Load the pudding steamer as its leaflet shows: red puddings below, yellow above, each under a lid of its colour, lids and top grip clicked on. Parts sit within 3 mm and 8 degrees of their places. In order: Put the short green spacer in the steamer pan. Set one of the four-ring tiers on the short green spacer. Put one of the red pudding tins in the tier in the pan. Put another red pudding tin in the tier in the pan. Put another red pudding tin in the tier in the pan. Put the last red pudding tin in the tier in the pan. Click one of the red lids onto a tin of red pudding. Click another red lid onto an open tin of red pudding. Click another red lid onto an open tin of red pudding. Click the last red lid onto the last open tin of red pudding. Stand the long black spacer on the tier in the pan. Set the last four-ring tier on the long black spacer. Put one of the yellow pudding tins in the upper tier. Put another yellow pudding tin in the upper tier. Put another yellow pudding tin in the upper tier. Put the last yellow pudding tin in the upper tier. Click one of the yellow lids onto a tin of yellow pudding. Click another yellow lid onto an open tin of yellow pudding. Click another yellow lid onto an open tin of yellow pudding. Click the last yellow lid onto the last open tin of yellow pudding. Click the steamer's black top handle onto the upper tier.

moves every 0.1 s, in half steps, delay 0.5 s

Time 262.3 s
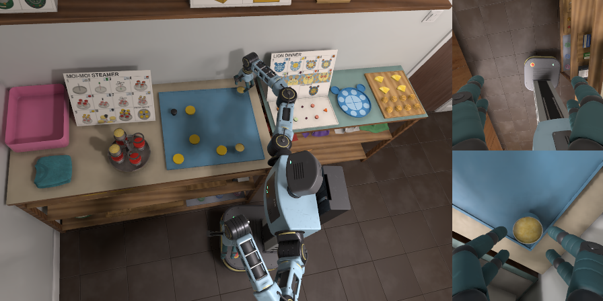C564 R577878543500600500429500570053t519465631i519535631m481534631r481465631e619817480 L546815306500600500495500600112t519566631i519434631m481434631r481566631e585779243

R512550495
R507554496
R504548499
R502536499
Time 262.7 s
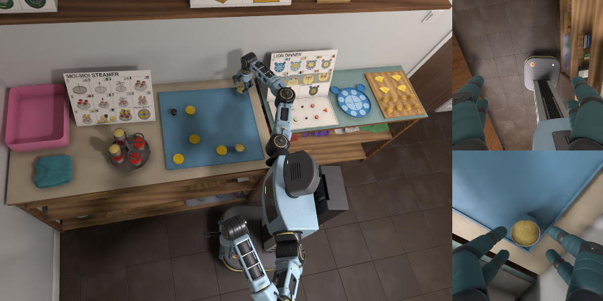C564 R576878543500600500429500570053t519465631i519535631m481534631r481465631e619817480 L546815307500600500495500600112t519566631i519434631m481434631r481566631e585779243

R502520499
hold
hold
hold
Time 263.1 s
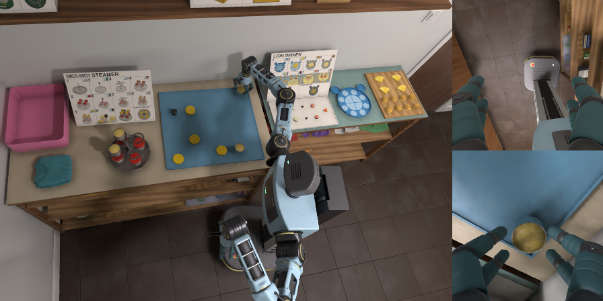C564 R578887543500600500429500570053t519465631i519535631m481534631r481465631e619818480 L546815306500600500495500600112t519566631i519434631m481434631r481566631e585779243

R500498497
R497500497
hold
R497498497
